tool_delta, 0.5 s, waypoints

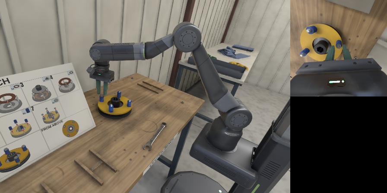R -166 439 773, 0 100 0, -96 0 30, 25. Base. Camera 536, 7 49 87, 99 -13 0

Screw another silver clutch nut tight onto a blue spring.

R461443482500500476506 B500500500
